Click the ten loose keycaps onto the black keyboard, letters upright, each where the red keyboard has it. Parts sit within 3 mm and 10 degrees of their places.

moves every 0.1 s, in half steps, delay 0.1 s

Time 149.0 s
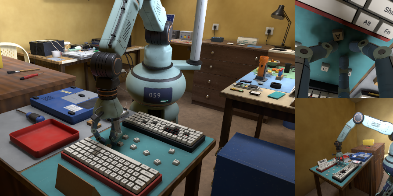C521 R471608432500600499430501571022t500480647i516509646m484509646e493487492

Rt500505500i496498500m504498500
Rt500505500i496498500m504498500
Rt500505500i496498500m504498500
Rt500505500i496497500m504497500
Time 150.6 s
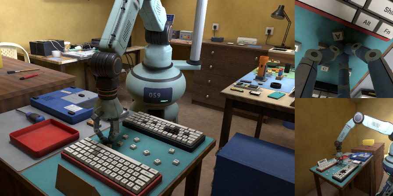C521 R471608432500600499430501571004t500490646i508505646m492505646e493487492

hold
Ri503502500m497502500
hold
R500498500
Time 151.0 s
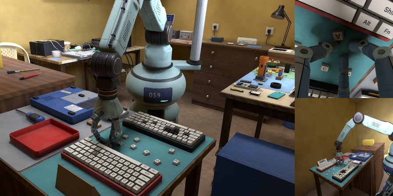C521 R471608432500600499430501571022t500480647i516509646m484509646e493487492

R500490500
R500480500
R500470502
R500466500
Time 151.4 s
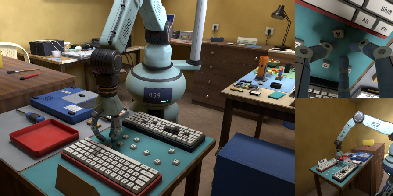C521 R471604432500600499430501571023t500480647i517510646m483510646e493484494

R500470500
R500480500
R500490500
R500496500
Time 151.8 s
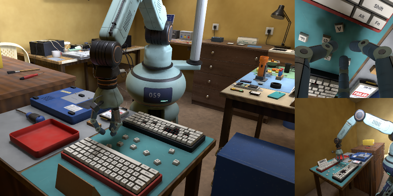C521 R471599432500600499430501571023t500480647i517510646m483510646e494482495

hold
hold
R501500494500510500500t500505500i496498500m504498500
R501498486502522500500t500503498i496498498m504498498
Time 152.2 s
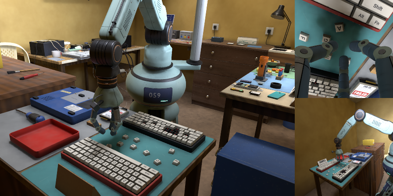C521 R471599432500600499432501573021t500481647i516509646m484509646e494482495

R501498473502540500500t500504500i497498500m503498500
R502500467500552500500t500502499i497498499m503498499
R503504473500544500500t500501501i500500501m501500501
R501502482500528500500t500502499i497498499m503498499
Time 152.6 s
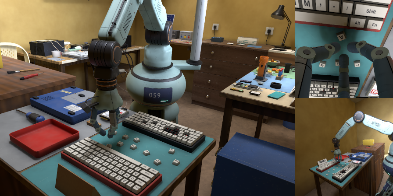C521 R471599426500600500458500591013t500485646i513507646m488507646e494486493

R500502492500514500500t500499501i501501501m499501501
Rt500500501i500500501m499500501
Rt500499501
hold
hold
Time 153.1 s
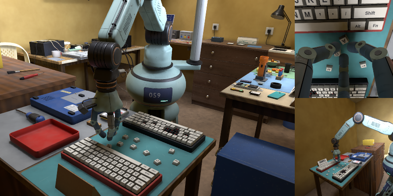C521 R471599425500600500464500593014t500485647i513507647m487507647e494487492

R500512500
R500524500
R500530500
R500528498
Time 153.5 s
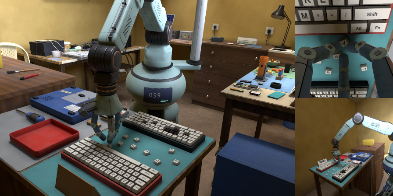C521 R471603425500600500463500593014t500485647i513507647m487507647e493489491

R500522500
R500514500
R501508504
R503502506
